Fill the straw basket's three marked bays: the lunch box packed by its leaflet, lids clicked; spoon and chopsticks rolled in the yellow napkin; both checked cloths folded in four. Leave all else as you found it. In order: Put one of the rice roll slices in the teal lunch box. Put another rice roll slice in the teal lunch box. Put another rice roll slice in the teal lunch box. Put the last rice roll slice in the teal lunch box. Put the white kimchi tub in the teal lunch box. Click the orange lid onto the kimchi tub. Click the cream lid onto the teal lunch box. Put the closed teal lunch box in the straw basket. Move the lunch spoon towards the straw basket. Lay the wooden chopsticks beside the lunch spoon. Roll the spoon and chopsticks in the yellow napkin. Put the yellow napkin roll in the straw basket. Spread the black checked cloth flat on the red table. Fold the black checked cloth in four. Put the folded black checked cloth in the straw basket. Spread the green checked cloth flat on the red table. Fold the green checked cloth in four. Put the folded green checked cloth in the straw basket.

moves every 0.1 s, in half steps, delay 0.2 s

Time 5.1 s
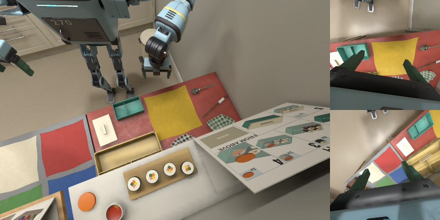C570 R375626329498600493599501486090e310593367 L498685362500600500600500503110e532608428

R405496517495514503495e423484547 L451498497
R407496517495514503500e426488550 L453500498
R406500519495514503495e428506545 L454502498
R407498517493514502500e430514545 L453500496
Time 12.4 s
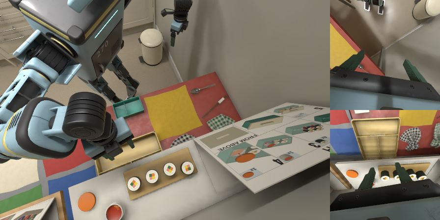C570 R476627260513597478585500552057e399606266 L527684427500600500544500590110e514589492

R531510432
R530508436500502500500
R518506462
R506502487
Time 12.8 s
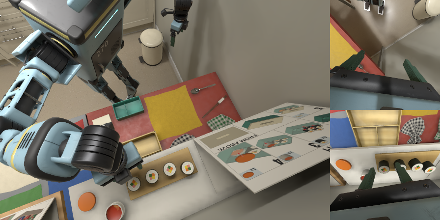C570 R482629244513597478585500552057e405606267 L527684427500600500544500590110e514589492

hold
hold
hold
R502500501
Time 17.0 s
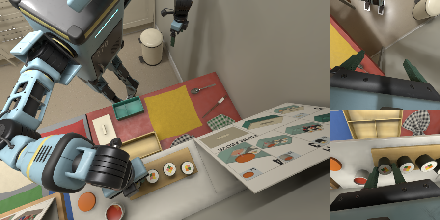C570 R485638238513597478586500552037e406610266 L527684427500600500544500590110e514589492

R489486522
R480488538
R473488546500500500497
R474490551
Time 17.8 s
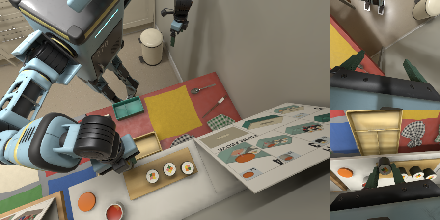C570 R478634254514596477586500551035e399609266 L527684427500600500544500590110e514589492

R489542570500506500500
R498570560
R502580555502504501500
R502580555502504501500
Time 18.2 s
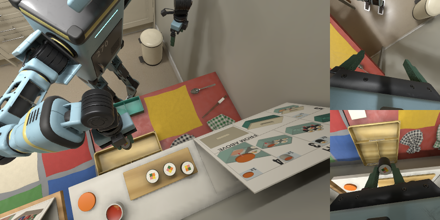C570 R475640269513596476588500548035e396610265 L527684427500600500544500590110e514589492

R501578557502504501500
R501578557502504501500e520512498
R502578555500504500500e525508499
R502576555500504500500e530510499
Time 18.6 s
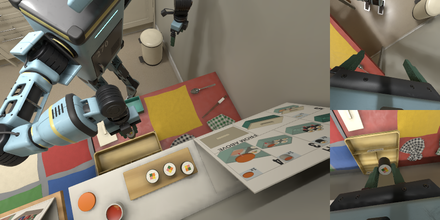C570 R475660282512597477589500545035e398615264 L527684427500600500544500590110e514589492

R499576556502504501500e537514501
R496572560503504499500e537516501
R494572559501504498500e546516506
R494574559500506500500
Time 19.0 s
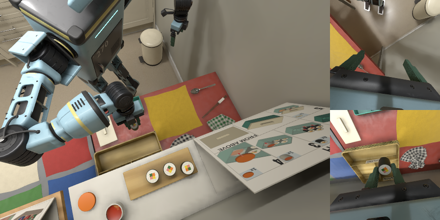C570 R475676295511597476591500542035e405617264 L527684427500600500544500590110e514589492

R496570560
R494572559502504501500
R494572559502504501500
R495570557500504500500
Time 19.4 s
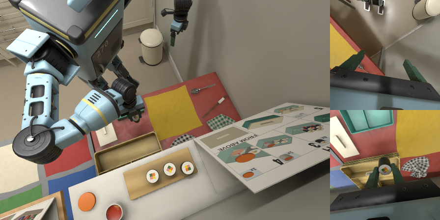C570 R475693308510597476592500539035e417621265 L527684427500600500544500590110e514589492

R492554554e558526522
R489540549e547520519
R488534546e542522519
R486534546
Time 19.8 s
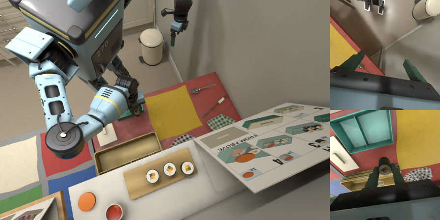C570 R473706320509596475593500536035e431629269 L527684427500600500544500590110e514589492

R486532546
R487532542
R492518527
hold
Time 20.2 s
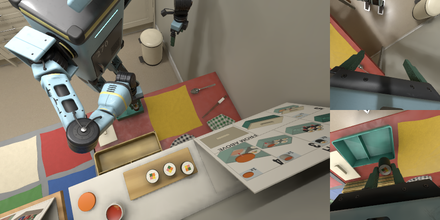C570 R470714330509597476593500536035e440634274 L527684427500600500544500590110e514589492

R500500500
R501500498502500501500
hold
hold
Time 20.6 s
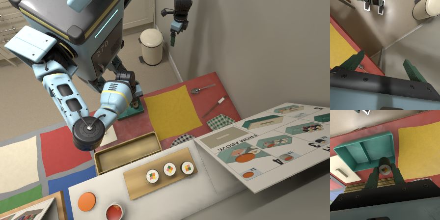C570 R469716333510597476593500536035e443637277 L527684427500600500544500590110e514589492

R500518500
R501536498
R501542498
R501540498
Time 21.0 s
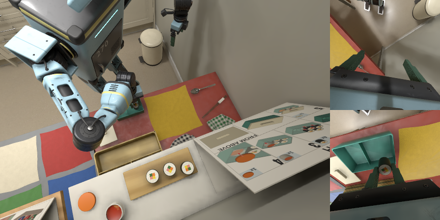C570 R470718332509597476593500536035e443638276 L527684427500600500544500590110e514589492

R500534500
R500526500
R500522500
R500522500
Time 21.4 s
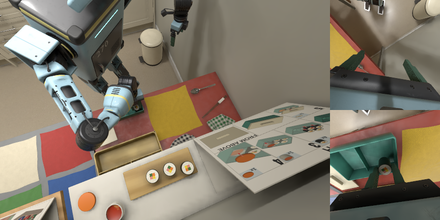C570 R470727332509597476593500536035e443644277 L527684427500600500544500590110e514589492

R500522500
R500520500e506508506
R500512500
hold
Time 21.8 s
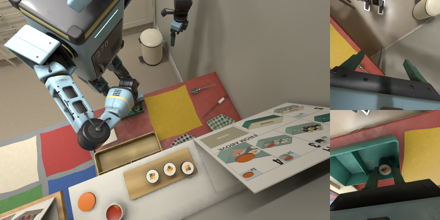C570 R470732332509597476593500536035e444647278 L527684427500600500544500590110e514589492

hold
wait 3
R497500501
hold
hold
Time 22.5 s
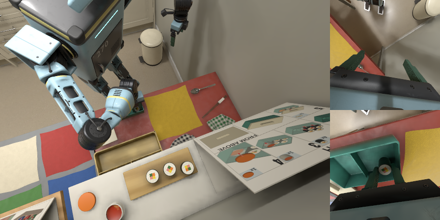C570 R470733332509597476593500536035e444647278 L527684427500600500544500590110e514589492

hold
R500500500500500500509
hold
hold
hold
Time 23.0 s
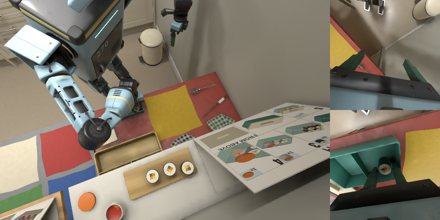C570 R470733332509597476593500536044e444647278 L527684427500600500544500590110e514589492

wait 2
R500490500
R497482501
R497480501
R498480499
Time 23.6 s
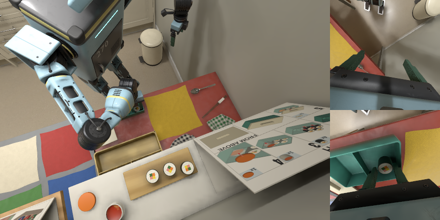C570 R469732332509597476593500536044e444647278 L527684427500600500544500590110e514589492

R500474500
R501466498500500500503
R501464498
R501468498
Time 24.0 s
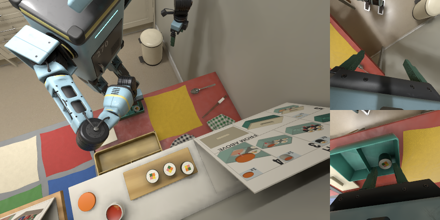C570 R469726332509597476593500536044e444644277 L527684427500600500544500590110e514589492

R501480498
hold
R500500500
hold
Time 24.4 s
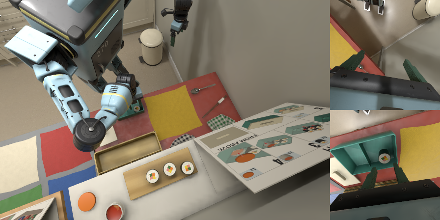C570 R469720332510597476593500536047e443640276 L527684427500600500544500590110e514589492

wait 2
R506474479
R512446455500500500503
R515436446
R515438446500500500503e449448476
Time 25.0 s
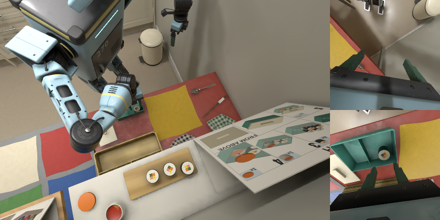C570 R470716329510597476593500536047e441638275 L527684427500600500544500590110e514590492

R515438446
R514438448
R512432447498498499500
R510426449498494499500
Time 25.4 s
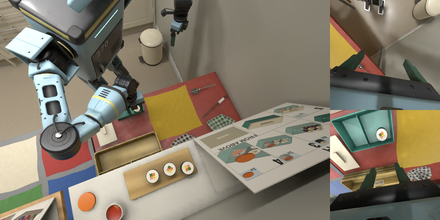C570 R473702317510597477593500536052e429627269 L527684427500600500544500590110e514589492

R510422449500494500500
R510422449499494502500
R510422449499494502500e457468497
R510422449498494499500
